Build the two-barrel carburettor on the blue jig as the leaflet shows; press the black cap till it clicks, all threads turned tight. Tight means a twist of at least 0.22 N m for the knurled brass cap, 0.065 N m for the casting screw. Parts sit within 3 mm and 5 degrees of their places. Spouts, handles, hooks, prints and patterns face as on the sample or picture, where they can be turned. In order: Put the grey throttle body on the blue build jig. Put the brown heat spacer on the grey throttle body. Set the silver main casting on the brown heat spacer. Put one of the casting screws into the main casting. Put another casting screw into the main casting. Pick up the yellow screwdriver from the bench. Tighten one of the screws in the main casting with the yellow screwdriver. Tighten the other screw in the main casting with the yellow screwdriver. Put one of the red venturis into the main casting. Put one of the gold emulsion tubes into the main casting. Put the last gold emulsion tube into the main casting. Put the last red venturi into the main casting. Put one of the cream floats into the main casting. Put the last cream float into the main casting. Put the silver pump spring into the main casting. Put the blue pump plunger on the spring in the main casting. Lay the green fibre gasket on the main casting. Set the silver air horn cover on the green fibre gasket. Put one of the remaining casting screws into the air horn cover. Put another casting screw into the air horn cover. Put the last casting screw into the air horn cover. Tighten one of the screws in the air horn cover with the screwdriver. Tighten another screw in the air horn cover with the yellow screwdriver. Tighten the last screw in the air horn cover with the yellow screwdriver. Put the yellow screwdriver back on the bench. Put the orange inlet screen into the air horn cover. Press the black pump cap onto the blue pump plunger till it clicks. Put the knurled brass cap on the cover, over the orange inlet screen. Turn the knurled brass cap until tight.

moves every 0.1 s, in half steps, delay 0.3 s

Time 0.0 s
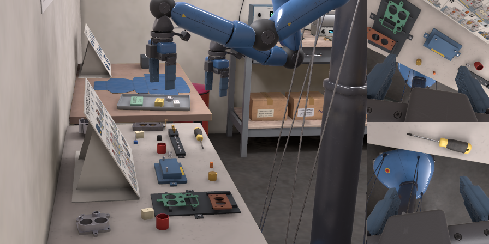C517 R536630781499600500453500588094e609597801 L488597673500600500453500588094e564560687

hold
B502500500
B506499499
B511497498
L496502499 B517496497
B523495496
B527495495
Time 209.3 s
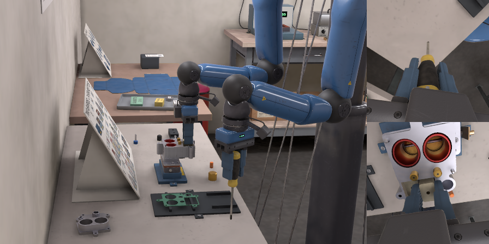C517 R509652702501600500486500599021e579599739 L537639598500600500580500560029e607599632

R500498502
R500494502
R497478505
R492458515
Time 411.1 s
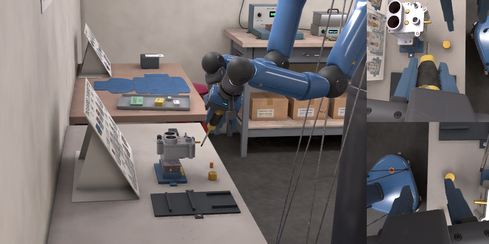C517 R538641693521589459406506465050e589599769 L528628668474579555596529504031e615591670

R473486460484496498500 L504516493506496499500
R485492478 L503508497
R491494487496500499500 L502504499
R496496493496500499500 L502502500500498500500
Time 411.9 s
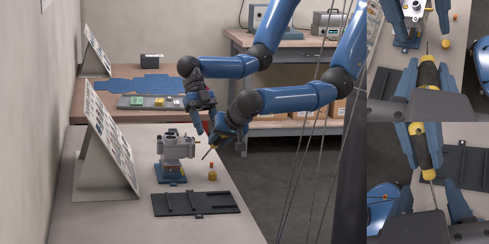C517 R525634674529575440410501456050e572591757 L530639664469571563595526518031e618592666

R503504497
R506512491
R512526478500498502500
R516538469
R516540467500500500500
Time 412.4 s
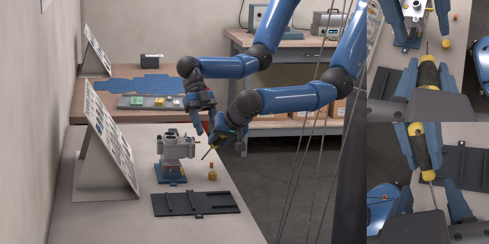C517 R525635673529575440410500456050e572591757 L530639664469571563595526518031e618592666

R513534472
R508518485
R503506497
hold
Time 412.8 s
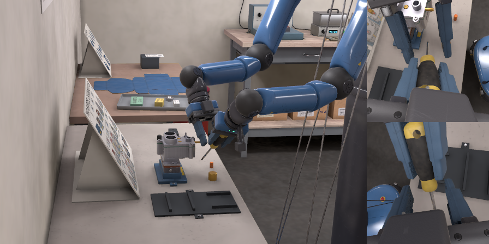C517 R529643667530575441410500456050e571589753 L530639664469571563595526518031e618592666

R501498502500500500460
R500498500500500500460
R500500498500500500460
hold
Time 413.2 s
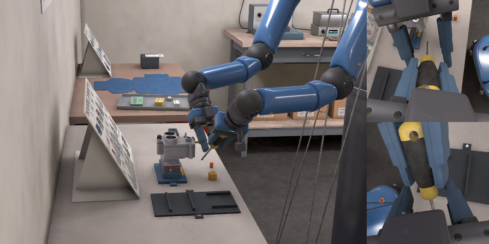C517 R529645666529575440410500456050e571589753 L530639664469571563595526518031e618592666

hold
R500498502500500500465
hold
hold
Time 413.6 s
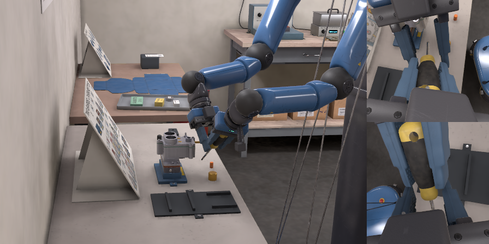C517 R529645665529575441410500456035e571589753 L530639664469571563595526518031e618592666

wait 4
L500500498500500502519
hold
L500500500500500500500
R501500502 L498498500
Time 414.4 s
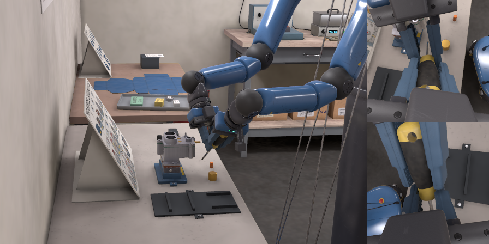C517 R529645665529575440410500456024e571589753 L530639664469571563595526518031e618592666

hold
hold
L503492495
L510480484
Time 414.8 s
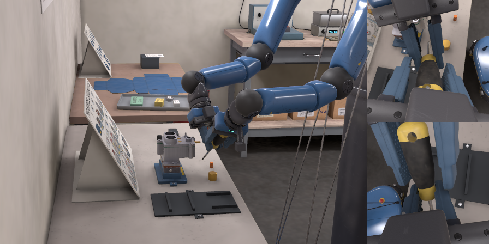C517 R529645666529575441410500456024e571589753 L530639664469571563595526518050e617591666

L515468473
L519462466
L520454460
L524448454
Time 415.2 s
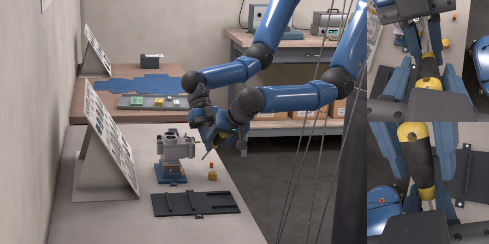C517 R529645666529575441410500456024e571589753 L532635660469571563595526518050e618591665

L522450454
L517460463
L514472477
L508482485
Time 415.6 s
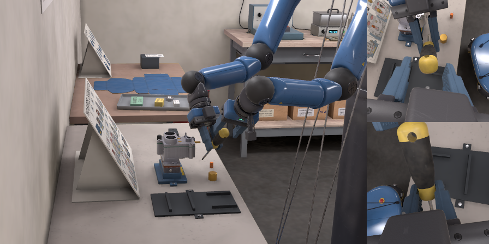C517 R529645666529575441410500456024e571589753 L536624650468571563595526518050e619591661

L504488493
L503492497
L503496497
hold
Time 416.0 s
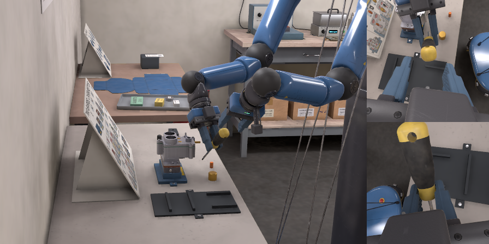C517 R529645666529575441410500456024e571589753 L538620647469571563595526518050e619590659

hold
hold
R507500529506512491500
R516500562516528483500
R524502595527544474500
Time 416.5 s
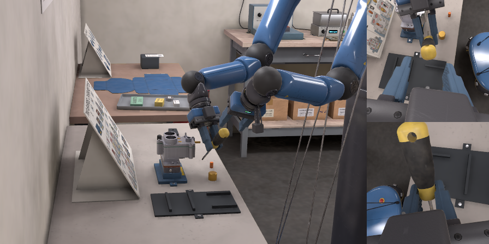C517 R529645666529575441410500456024e571589753 L539619646469571563595526518050e619590658

R529500616533558465500
R529502625539570460500
R528502622541576461500
R527504616540580463500
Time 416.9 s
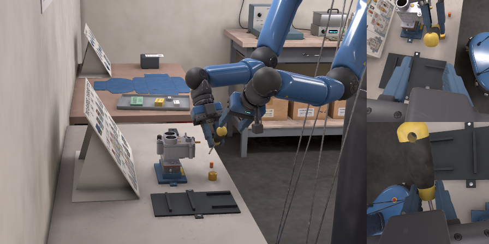C517 R533645681526579445404519482024e582596765 L539619646469571564595526518050e619590658

R526504611540582464500
R520506610537584466500
R512510608536586470500
R502518608535586474500
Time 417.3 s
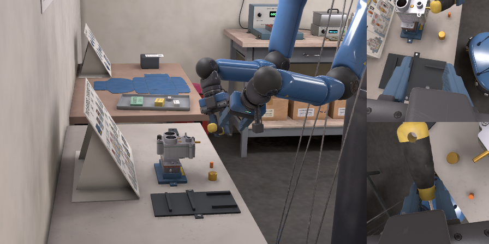C517 R539646707521587456421542545024e596600777 L539619646469571564595526518050e619590658

R494524606535588476500
R483530603532590479500
R473536600531592483500
R467540601530592487500
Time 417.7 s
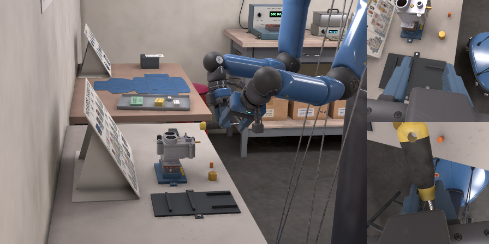C517 R541648731516593468477535591024e605601783 L539619646469571563595526518050e619590658

R464542602530592489500
R461544606527594492500
R461544610526594496500
R460550612523592499500
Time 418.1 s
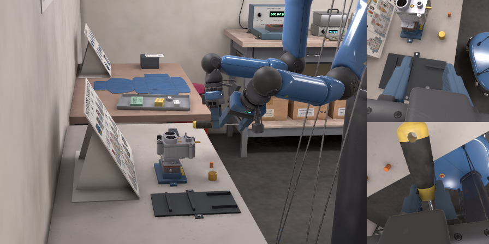C517 R535656753510598480545513588024e607601783 L539619646469571563595526518050e619590658

R461556608520586503500
R469562583517570504500
R479562552514550503500
R489552526507528504500
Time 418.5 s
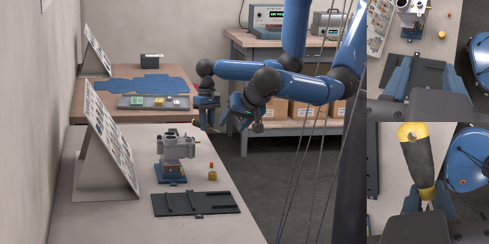C517 R527667777503600493592500539024e604601783 L539619646469571563595526518050e619590658

R496536509
R500518502
R500504500
hold
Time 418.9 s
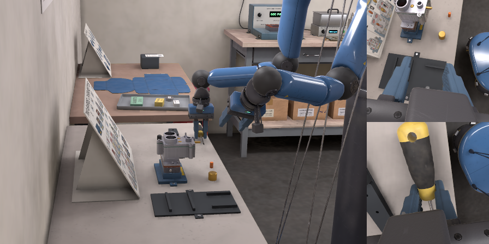C517 R523679787500600500600500508024e600601783 L539619646469571563595526518050e619590658

hold
R500500500500500498516
R500496500
R500474500500500500500
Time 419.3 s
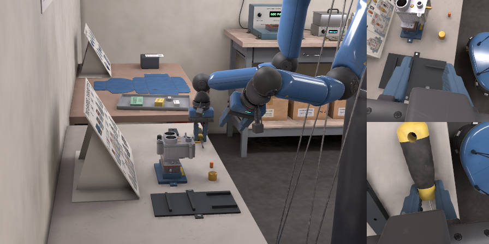C517 R523681787500600500600500508024e600601783 L539619646469571563595526518050e619590658

R500454498
R500448498
R500454500
R500466500
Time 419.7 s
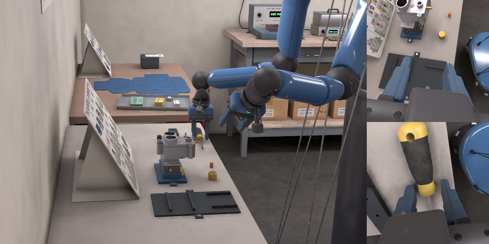C517 R523677787500600500600500508040e600601783 L539619646469571563595526518050e619590658

R500478500
R500486500
R500492500
hold
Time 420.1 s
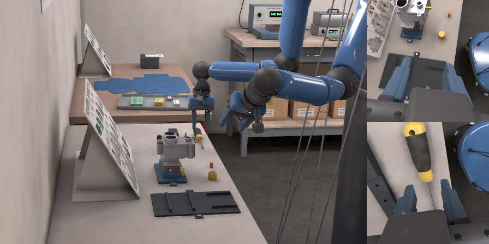C517 R523668787500600500600500508040e602601783 L539619646469571563595526518050e619590658

hold
hold
R503500472500500500488
R507500438
R511500406500498500500
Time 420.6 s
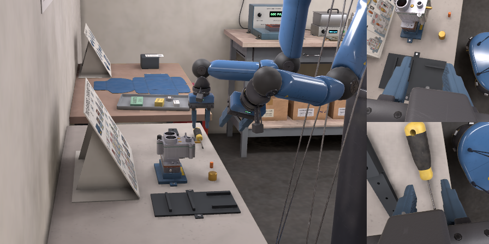C517 R523667787500600500600500508040e602601783 L539619646469571563595526518050e619590658

R512500384500496500500
R512502375
R513502373498498500500
R513502373498496500500
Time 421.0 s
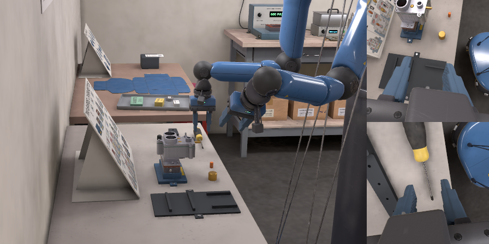C517 R524667775500600500600500508039e603601782 L539619646469571563595526518050e619590658

R513502373
R513500382498498500500
R512500394498498500500
R508500418498498500500
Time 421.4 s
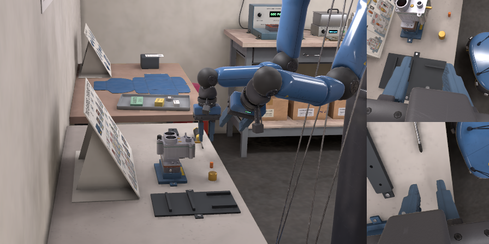C517 R527667747500600501599500511028e599601780 L539619646469571563595526518050e619590658

R506498444
R504498468
R502500482 L500498502
R500500490
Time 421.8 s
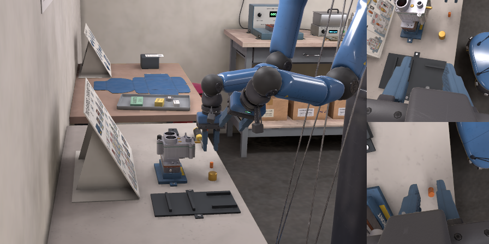C517 R529667724500600501599500513028e592599772 L539619646469571563595526518050e619590658

R500500492
hold
hold
hold
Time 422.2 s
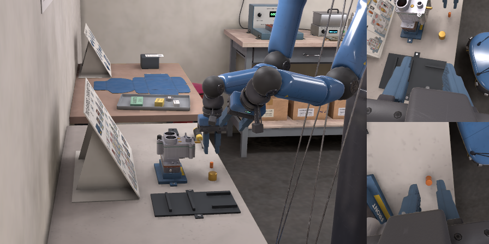C517 R530667719501600500599499513028e590599770 L539619646469571563595526518050e619590658

hold
R502522500
R502544500
R502546500
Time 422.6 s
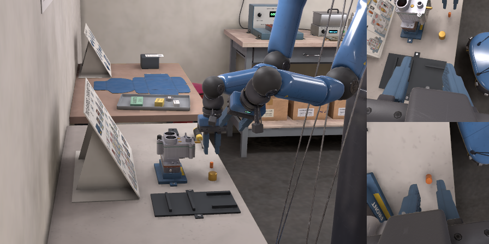C517 R530668718501600500599500513028e590599770 L539619646469571563595526518050e619590658

R500534500500498502500
R500518500
hold
R502500500
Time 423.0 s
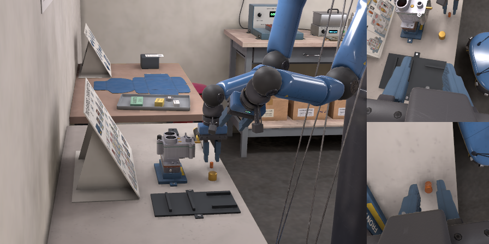C517 R530676718501600500599499513028e589599769 L539619646469571563595526518050e619590658

R502500500500500500497
hold
hold
hold
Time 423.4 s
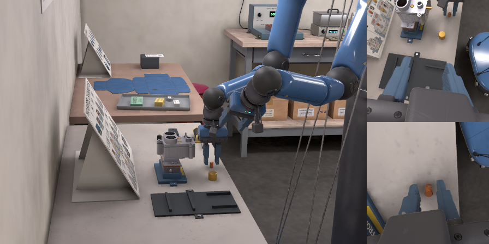C517 R530677718500600500599500514028e589599769 L539619646469571563595526518050e619590658

R500500500500500500497
hold
R500500502500500500497
hold
